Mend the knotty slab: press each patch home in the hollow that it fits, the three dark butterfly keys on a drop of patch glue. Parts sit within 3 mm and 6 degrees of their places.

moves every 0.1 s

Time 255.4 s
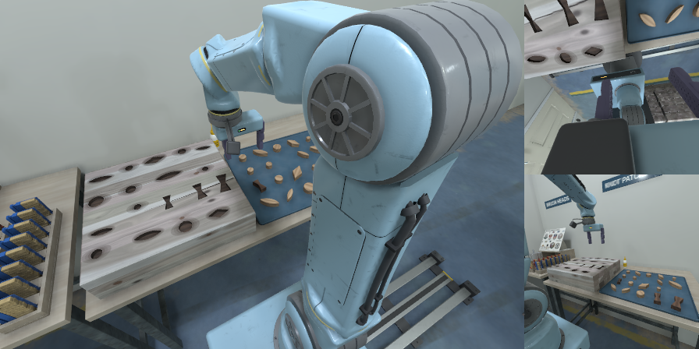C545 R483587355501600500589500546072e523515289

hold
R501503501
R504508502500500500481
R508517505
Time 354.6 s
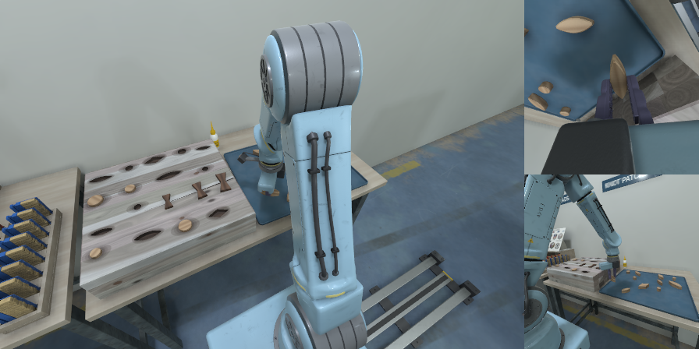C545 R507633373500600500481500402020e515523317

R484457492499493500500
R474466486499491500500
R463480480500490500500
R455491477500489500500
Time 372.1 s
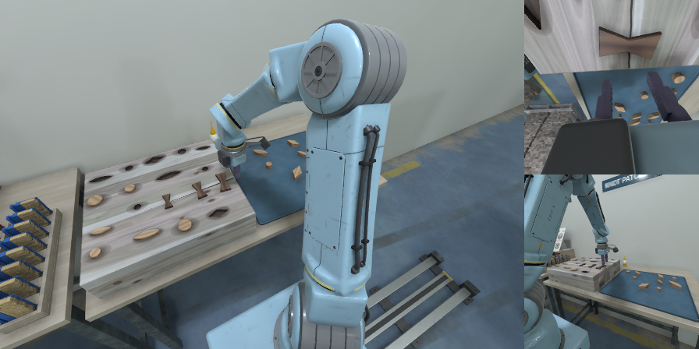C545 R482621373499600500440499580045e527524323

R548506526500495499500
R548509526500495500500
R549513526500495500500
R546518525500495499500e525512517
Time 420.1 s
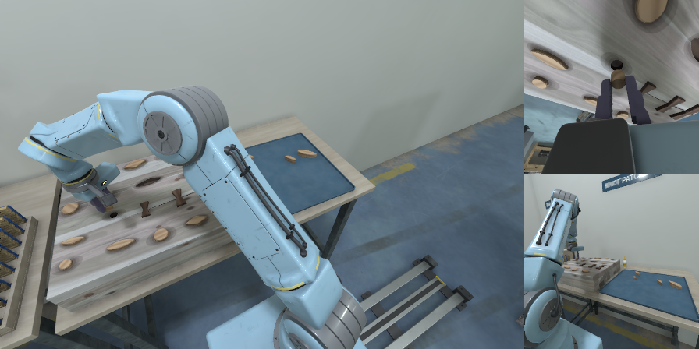C545 R399619341500600500531500595018e474542323

R500501500500500501500
R500507501502499507500
R500512501503500513500e517491505
R500512500503500512500
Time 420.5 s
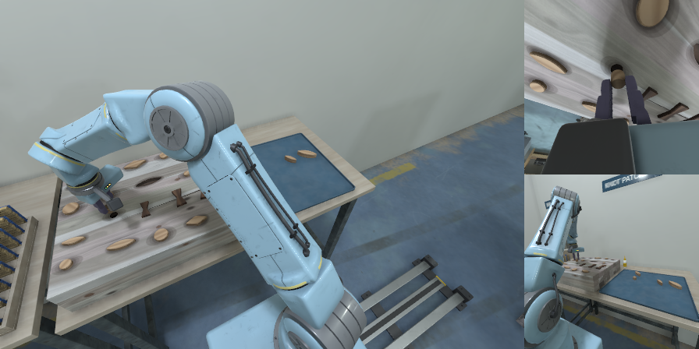C545 R399622342491600502530500595018e477541324

R500510500502500507500
R500508499
R501505500
R501503499
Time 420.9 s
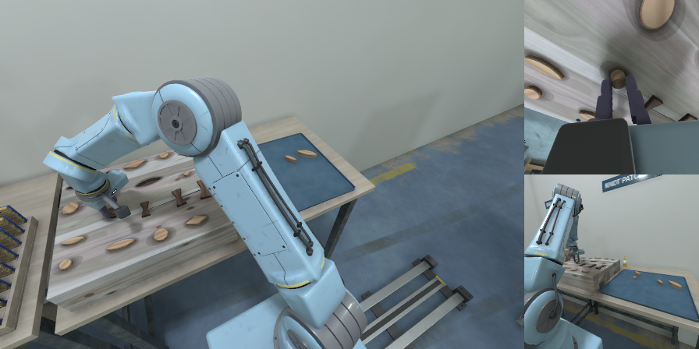C545 R399626341485599504530501595018e479540324

R502502499499500498500
R501503500497500492500
R499504501496500487500
R499508500497500490500
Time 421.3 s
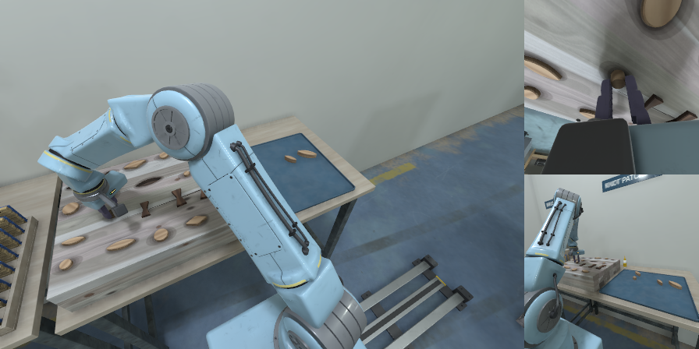C545 R399627341495600501530501595018e475543325

R499510500499500495500
R500507500
hold
hold
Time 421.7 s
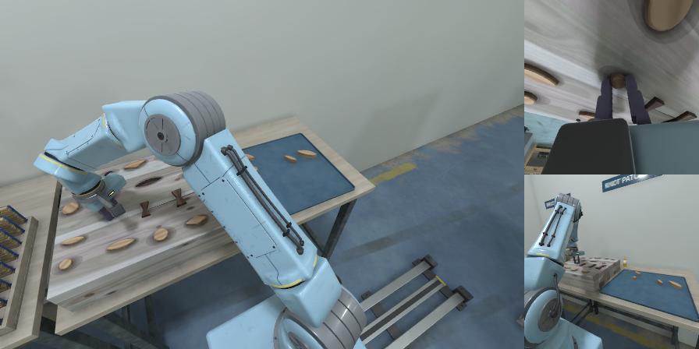C545 R399629341500600500530500595018e472545326

R500502500499500500500
R500500500499500500513
hold
hold
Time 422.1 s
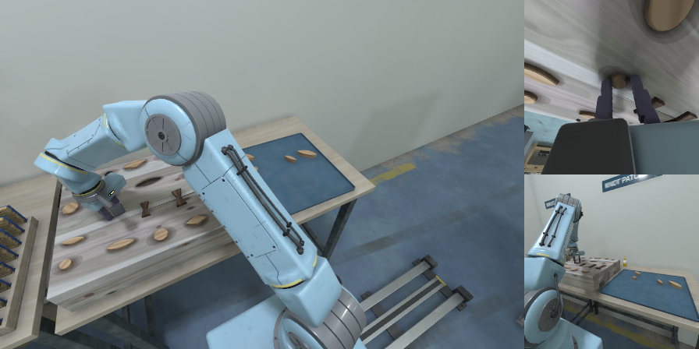C545 R399629341500600499530501595030e472545326

hold
hold
R499499499
R499499498
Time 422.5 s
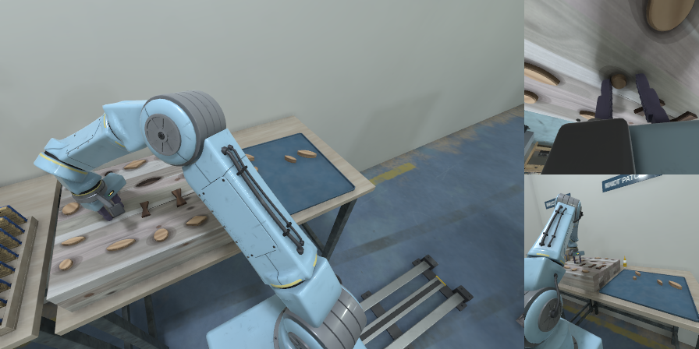C545 R399629341500600499530501595031e472545326

R499499498
hold
hold
hold
R501494500
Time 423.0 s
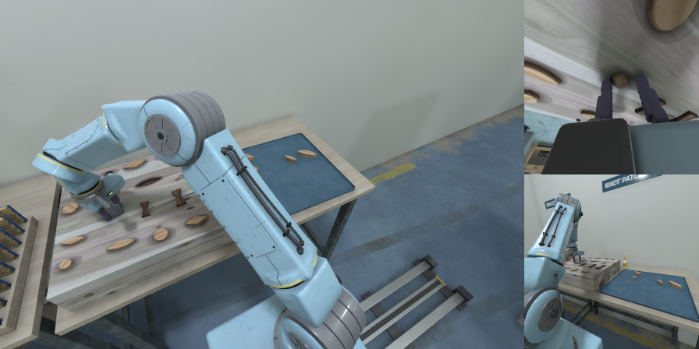C545 R399628341500600499530501595031e472545325

R502488501500500500508
R511484506
R522485513
R535488521
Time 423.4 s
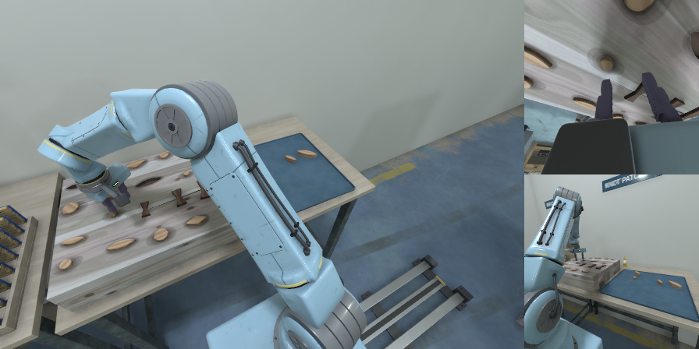C545 R404622343500600499530501595039e477541325

R543493527
R547498530
R547499529500499500500
R548500529
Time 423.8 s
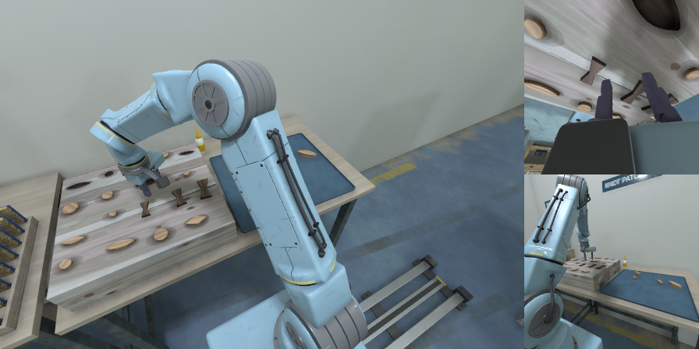C545 R423621355499600499530501595039e491535327

R548500529
R548500529
R548500529e529494505
R547500529501499500500e528496506
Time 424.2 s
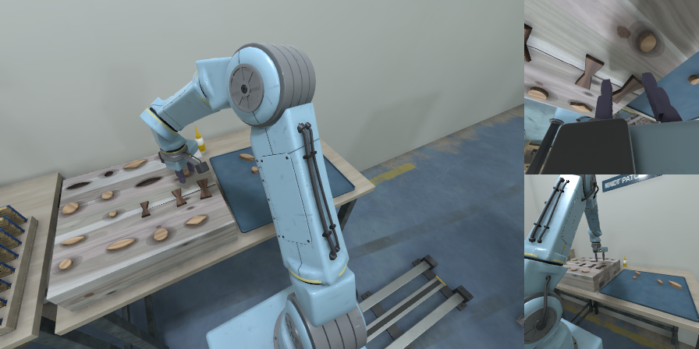C545 R444621368499600499530501596039e504531329

R547500530
R548500529500499499500
R547501529
R547503529
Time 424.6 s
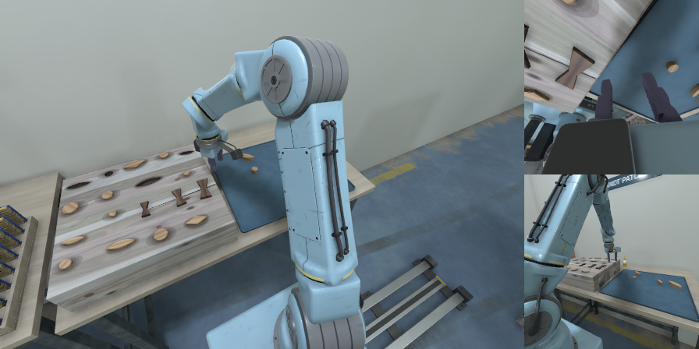C545 R467621382500600499528501596039e515530331

R548505529
R548509529500499500500
R547511529
R547512528
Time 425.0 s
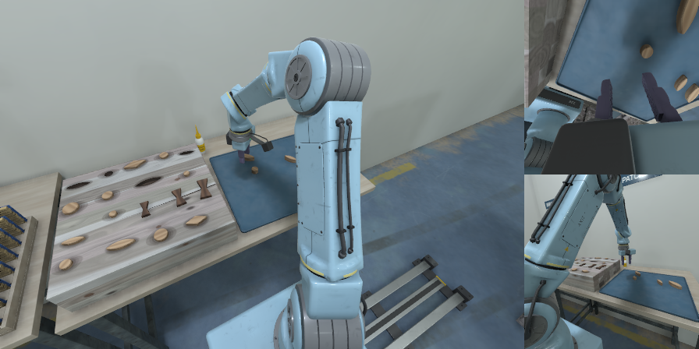C545 R485624394500600499527501596039e524532336

R546512527
R547513528501499499500
R546513528
R546513528
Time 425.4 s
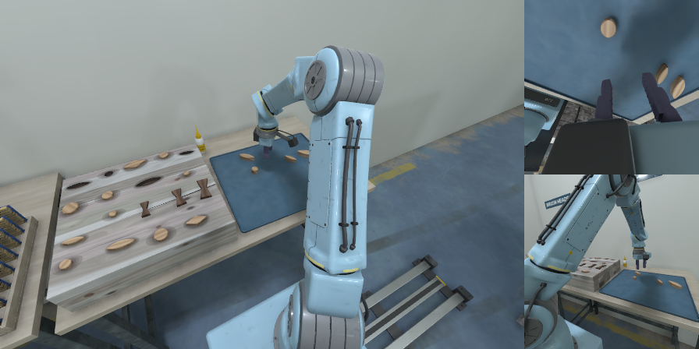C545 R508630407500600500526500596039e532536342

R547513528
R547513528e526518517
R547513528500499500500
R546513528
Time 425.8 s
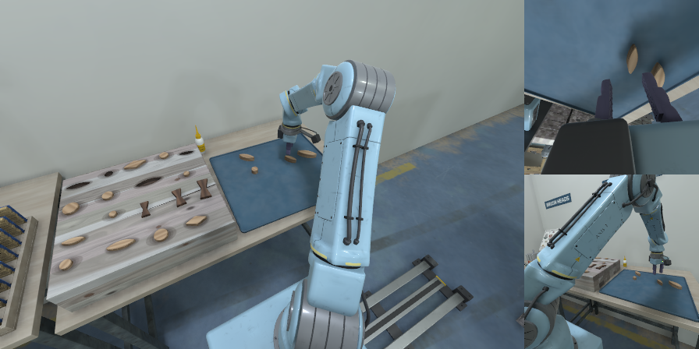C545 R528636420500600499525501597039e543544350

R544513527
R540511524
R532509519
R522506513
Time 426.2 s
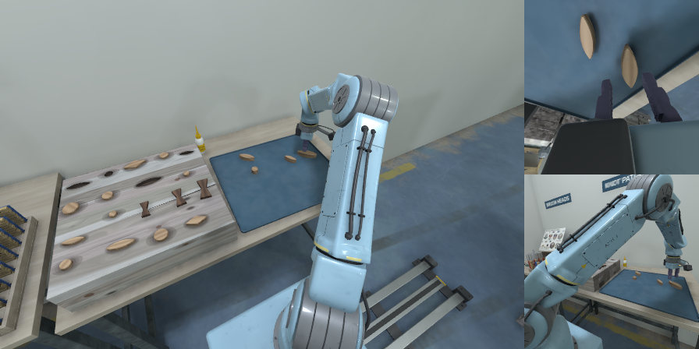C545 R543641429500600499525501597039e550553357

R514504508
hold
R502500501
hold
hold
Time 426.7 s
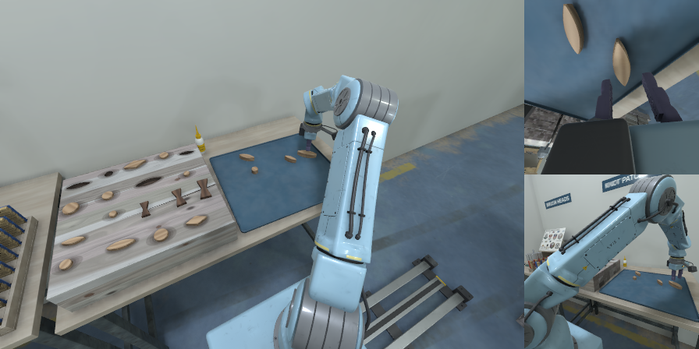C545 R546641431500600499526501597039e552556358

R500507500
R500514500
R500517500
R500516500
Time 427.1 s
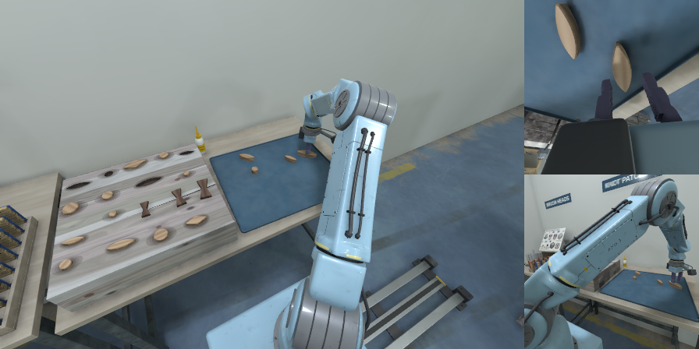C545 R546646431500600499526501597039e552558359

R500512500
R500507501
R500502502
R500501502
